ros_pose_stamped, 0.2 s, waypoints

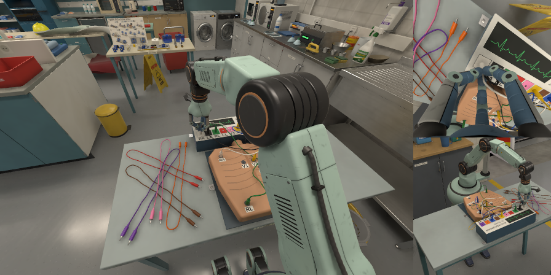R 562 103 123, 1 0 -100, 0 -100 0, 0, tips 0 -6 146, 8 4 147, -7 4 146. Base. Head -13 46. Camera 54 192 587, 68 -16 -72, -22 -97 0
pose: {position: {x: 0.5625, y: 0.1035, z: 0.1228}, orientation: {x: -1.000, y: 0.000, z: -0.005, w: 0.001}}
gripper: {position: 0.0000}
thumb: {thumb_x: 0.0000, thumb_y: -0.0065, thumb_z: 0.1461}
index: {index_x: 0.0082, index_y: 0.0039, index_z: 0.1465}
middle: {middle_x: -0.0070, middle_y: 0.0039, middle_z: 0.1465}
base: {forward: 0.0000, left: 0.0000, turn_left: 0.000}
head: {pan: -0.225, tilt: 0.799}

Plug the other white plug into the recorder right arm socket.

pose: {position: {x: 0.5614, y: 0.1037, z: 0.1038}, orientation: {x: -1.000, y: 0.000, z: 0.001, w: 0.001}}
gripper: {position: 0.0271}
thumb: {thumb_x: 0.0000, thumb_y: 0.0165, thumb_z: 0.1312}
index: {index_x: -0.0218, index_y: -0.0131, index_z: 0.1225}
middle: {middle_x: 0.0210, middle_y: -0.0121, middle_z: 0.1225}
base: {forward: -0.0001, left: 0.0000, turn_left: 0.000}
head: {pan: -0.223, tilt: 0.799}
